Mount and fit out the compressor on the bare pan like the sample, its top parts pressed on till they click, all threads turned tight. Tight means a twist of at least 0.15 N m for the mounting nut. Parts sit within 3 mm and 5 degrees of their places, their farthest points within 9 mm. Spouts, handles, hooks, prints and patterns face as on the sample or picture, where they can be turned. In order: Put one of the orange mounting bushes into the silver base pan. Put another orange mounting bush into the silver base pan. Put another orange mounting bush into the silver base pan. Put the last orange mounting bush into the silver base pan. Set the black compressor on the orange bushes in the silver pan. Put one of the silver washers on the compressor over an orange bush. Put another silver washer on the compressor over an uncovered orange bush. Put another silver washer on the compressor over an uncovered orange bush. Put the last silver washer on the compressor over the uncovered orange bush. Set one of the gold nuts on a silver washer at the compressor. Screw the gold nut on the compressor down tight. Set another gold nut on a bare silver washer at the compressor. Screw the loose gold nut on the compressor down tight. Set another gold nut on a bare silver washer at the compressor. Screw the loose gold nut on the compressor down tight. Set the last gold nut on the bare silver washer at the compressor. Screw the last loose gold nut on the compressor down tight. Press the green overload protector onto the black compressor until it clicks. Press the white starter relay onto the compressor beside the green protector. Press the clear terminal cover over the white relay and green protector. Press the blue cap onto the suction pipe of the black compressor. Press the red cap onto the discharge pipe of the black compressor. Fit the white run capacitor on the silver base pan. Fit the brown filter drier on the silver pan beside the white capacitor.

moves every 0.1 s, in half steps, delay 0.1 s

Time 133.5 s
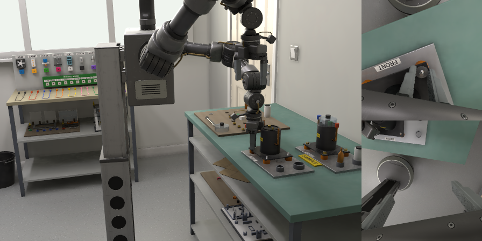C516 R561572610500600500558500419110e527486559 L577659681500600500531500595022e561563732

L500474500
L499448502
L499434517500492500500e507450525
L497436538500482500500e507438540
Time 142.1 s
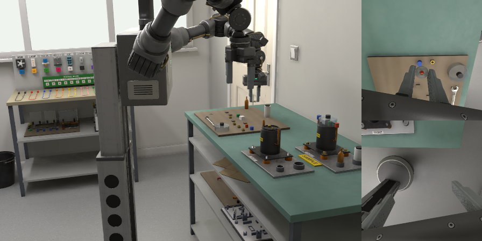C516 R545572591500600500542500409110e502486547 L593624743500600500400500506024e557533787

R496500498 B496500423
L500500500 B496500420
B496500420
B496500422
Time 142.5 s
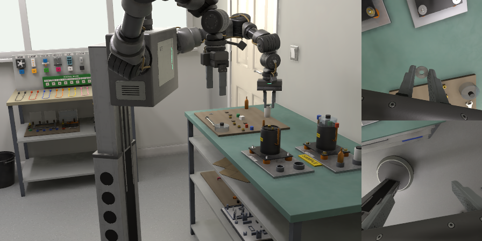C516 R522572573500600500520500402110e470487540 L603624710501600500404501529024e579533761

B496500426
R499498502 B497500432
B497500442
B498500452
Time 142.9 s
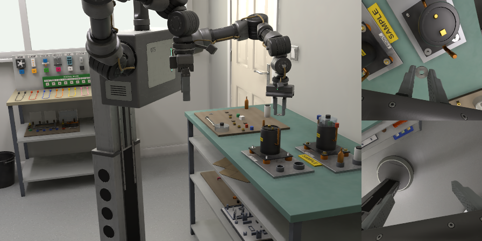C516 R499572561500600500500500400110e441486540 L606624680501600500412501547024e592533735

R503500503 L501500503 B498500463
L500500504 B499500474
R504500502 B499500487
R504498502 L502500505
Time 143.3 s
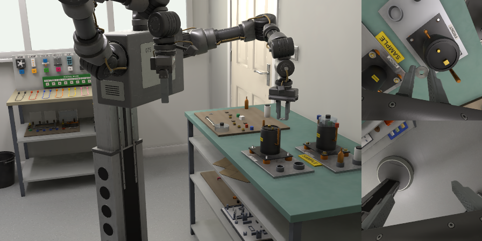C516 R489572558500600500492500400110e430486542 L605624668501600500416501554024e596533724

hold
L501500503
hold
hold
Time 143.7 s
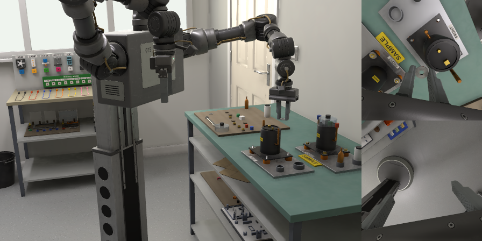C516 R490572559500600500492500400110e430486542 L606624669501600500416501554024e596533725

L482500481500502500500
L466500464502504501500
L446502444502506501500
L435504433500508500500
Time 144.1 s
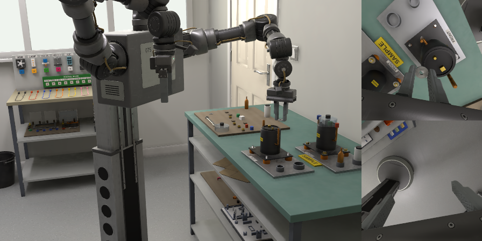C516 R490572559500600500492500400110e430486542 L600624663500600500417500556024e596533719

L430520429499508502500
L435538433499508502500e496518424
L451568451500506500500e498542434
L467590466500504500500e499558447
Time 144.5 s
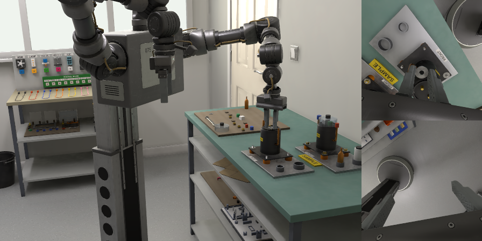C516 R489572558500600500492500400110e430486542 L587632650500600501420500560024e596537704

L477598477
L484590482498502499500
L488570488
L492550492
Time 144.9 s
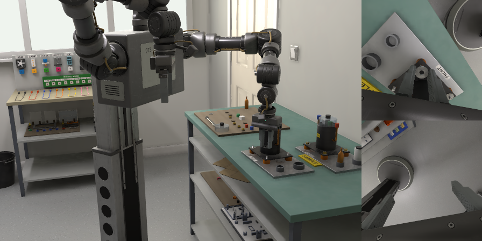C516 R490572558500600500492500400110e430486542 L584650646500600500421500561024e595550697

L497526497
L500508500
hold
L499500502
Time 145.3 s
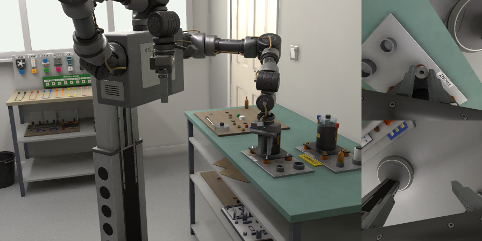C516 R490572558500600500492500400110e430486542 L583653645500600500421500561024e595553696

hold
L501500503
L502502505
L505504509
L507504509
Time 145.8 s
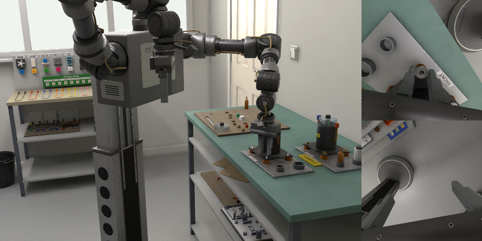C516 R490572558500600500492500400110e430486542 L583653646500600500421500561024e595553697

L507504509
L505504509
L505504509502502501500
L507502509
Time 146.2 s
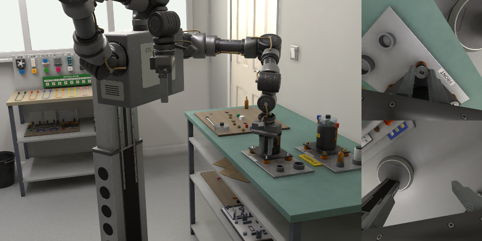C516 R490572559500600500492500400110e430486542 L585654648500600500421500561024e595554699

L507504509500500500500
L505506509
L502510505
L501510503
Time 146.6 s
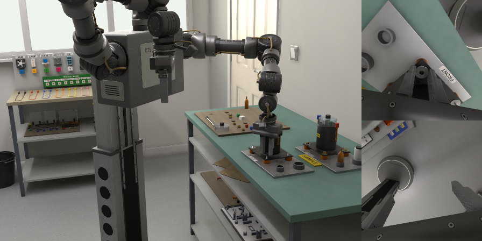C516 R490572559500600500492500400110e430486542 L586655650500600500421500562024e596555700

L500510500
L500510500
L500512500
L500514500
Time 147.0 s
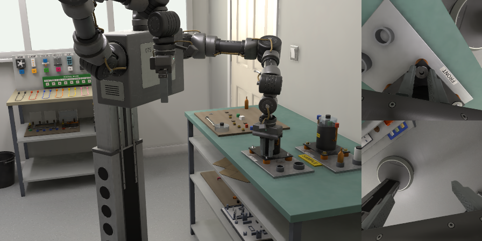C516 R490572558500600500492500400110e430486542 L586657650500600500421500562024e596556700

L500512500
L500510500
L500510500
L500500500
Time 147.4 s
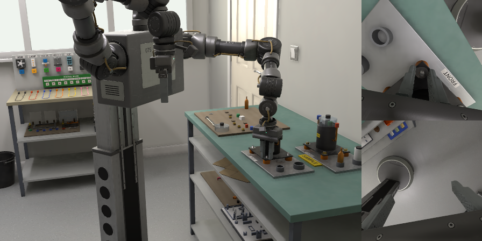C516 R490572559500600500492500400110e430486542 L586659650500600500421500562024e595557700

hold
hold
hold
hold
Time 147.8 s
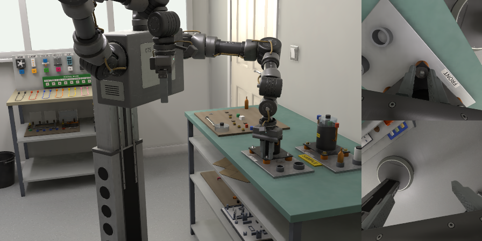C516 R490572558500600500492500400110e430486542 L586659649500600500421500562024e595557700

hold
L499500502500500500512
hold
L500500500
hold
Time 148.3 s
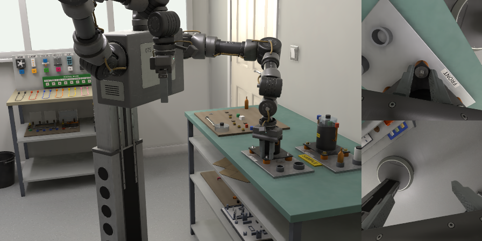C516 R490572558500600500492500400110e430486542 L586659650500600500421500562036e595557700

L500496500
L500478500
L500452500
L500422500
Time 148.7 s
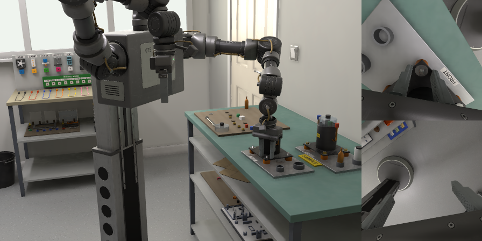C516 R490572558500600500492500400110e430486542 L586655650500600500421500562036e596555701

L501402503
L505392504500498500500
L508390506500494500500e498420521
L522406516502484501500e494416524
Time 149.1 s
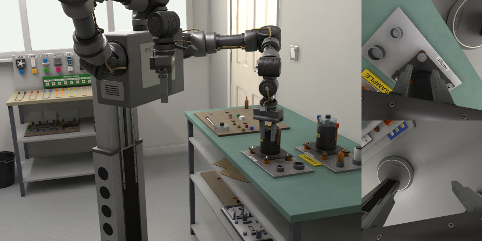C516 R490572559500600500492500400110e430486542 L587635650500600500420500560036e596541705

L535426526502474501503e494430530
L546460535502466501500e499466539
L553484540500464500500e502488542
L555500543500462500500
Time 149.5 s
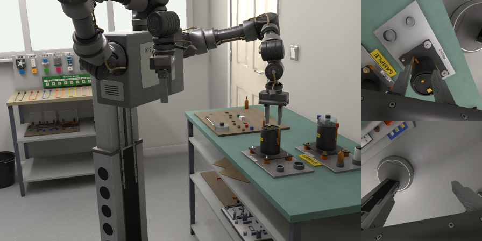C516 R489572558500600500492500400110e430486542 L595624656500600500409500542039e596532712

L555502543500460500500
L556500541500460500500
L554502541500460500500
L554502541500462500500
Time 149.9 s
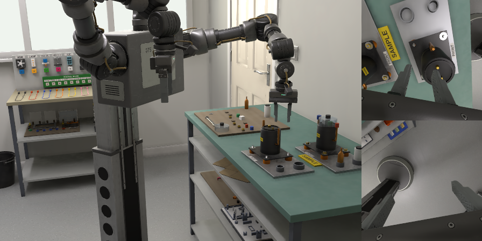C516 R490572559500600500492500400110e430486542 L606625665500600500401500516039e596533720

L553502540500462500500
L546502535500468500500
L536502528501474498500
L521500518501484498500
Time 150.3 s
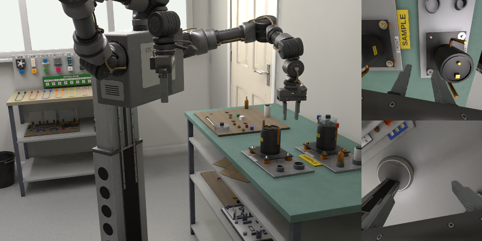C516 R490572559500600500492500400110e430486542 L616625672499600500400499493039e596535725

hold
hold
hold
hold
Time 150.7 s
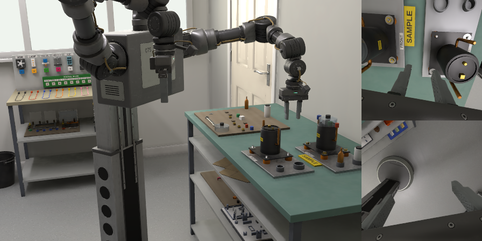C516 R490572558500600500492500400110e430486542 L616625673500600500401500490039e596535726

B500500502
B501500508
B501500518
B502500530
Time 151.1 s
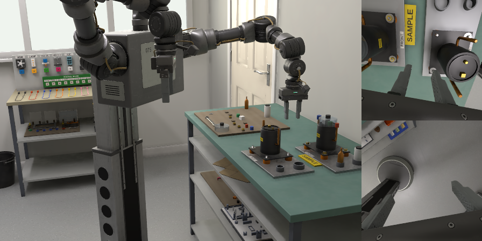C516 R492572559500600500494500400110e434486541 L617625676500600500401500488039e595535729

L503502503 B503500540
R503498503 L502502505 B504500549
B504500557
R503500503 L498500504 B505500565
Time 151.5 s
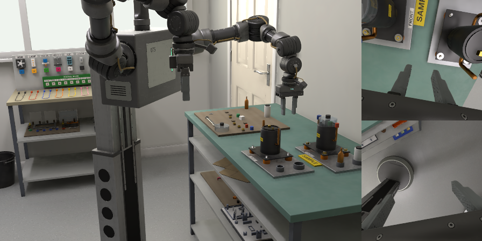C516 R509572565500600500508500400110e453486539 L616625698500600500403500475039e588535747

R501500503 B505500571
L499498502 B506500577
L501500503 B506500580
B506500583
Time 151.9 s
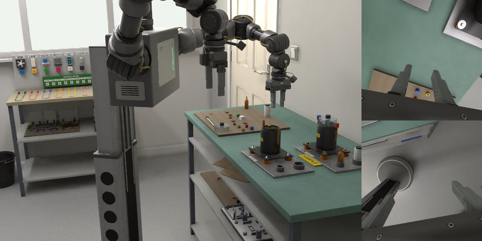C516 R534572579500600500529500404110e485486542 L610625732500600500411500454039e571535774

B506501584
B506501584
B506501582
B506500578
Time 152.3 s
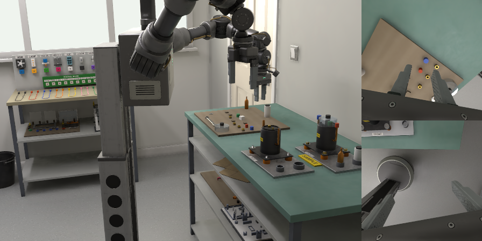C516 R557572601500600500551500414110e518486553 L593625768500600500425500434039e546535799

B506500574
B505500569
B505500562
B504500555
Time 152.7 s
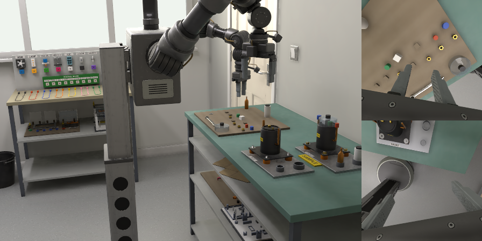C516 R572572623500600500568500427110e544486568 L574625794500600500440500420039e521535815

L501498498 B504500545
B503500537
R500500496 L502498496 B502500526
B501500515
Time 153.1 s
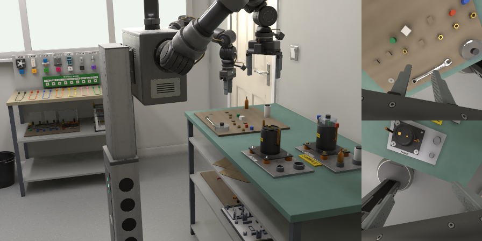C516 R578572636500600500576500435110e556486578 L561625806500600500449500414039e506535821

R498500495 L502498496
hold
hold
hold
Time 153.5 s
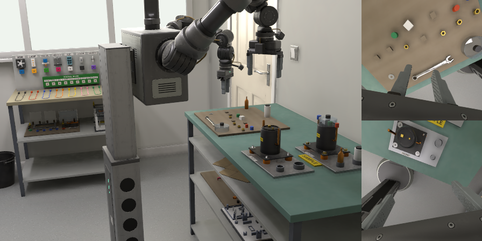C516 R578572637500600500576500435110e557486579 L560625807500600500450500413039e505535821

hold
L493508517500492500500
L486518533500482500500
L481532550500472500500
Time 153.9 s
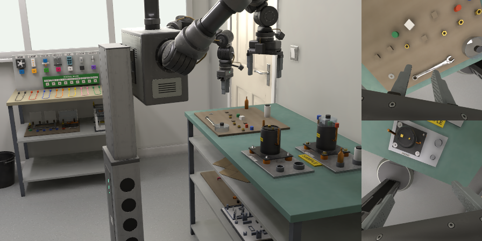C516 R578572637500600500576500435110e557486579 L559626809500600500455500411039e503536822

L476544561500466500500
L473552569500462500500
L474552571500460500500
L474552571500460500500
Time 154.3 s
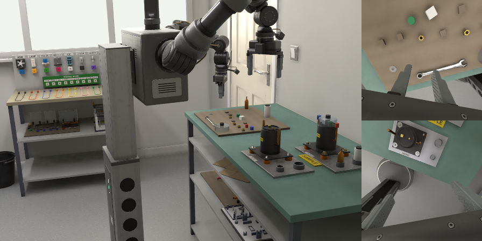C516 R578572637500600500576500435110e557486579 L554636823500600500479500402039e498543826

L473550569500462500500
L473550569501462498500e479526513
L473550569501462498500
L473548567501462498500
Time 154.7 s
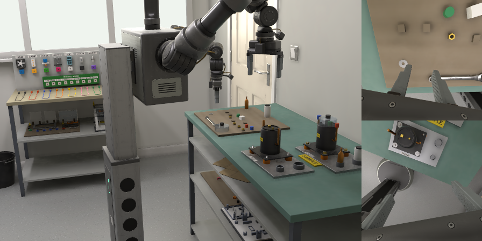C516 R578572637500600500576500435110e557486579 L549646837500600500505500400039e495549828

L477546560500466500500
L485542541502476501500
L492538523502488501500
L499524508
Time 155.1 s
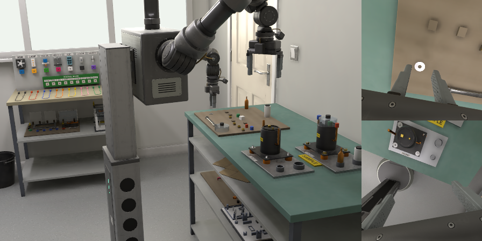C516 R578572637500600500576500435110e557486579 L545655846500600500523500403039e494556828

hold
hold
L498498499
hold
